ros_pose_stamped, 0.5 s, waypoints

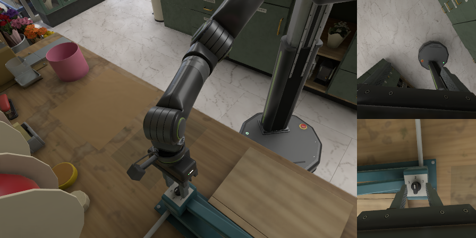R 584 -617 126, 18 -1 -98, -70 -70 -12, 40. L 311 318 389, 0 0 -100, 0 -100 0, 110. Camera 830 -567 681, -64 -4 -77, 7 99 -11
right_pose: {position: {x: 0.5841, y: -0.6168, z: 0.1256}, orientation: {x: -0.918, y: 0.387, z: -0.084, w: 0.029}}
right_gripper: {position: 0.0403}
left_pose: {position: {x: 0.3106, y: 0.3183, z: 0.3888}, orientation: {x: -1.000, y: 0.000, z: 0.001, w: 0.001}}
left_gripper: {position: 0.1100}

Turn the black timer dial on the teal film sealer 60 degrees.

right_pose: {position: {x: 0.5768, y: -0.6160, z: 0.1687}, orientation: {x: -0.918, y: 0.386, z: -0.084, w: 0.030}}
left_pose: {position: {x: 0.3108, y: 0.3190, z: 0.3885}, orientation: {x: -1.000, y: 0.000, z: 0.001, w: 0.000}}
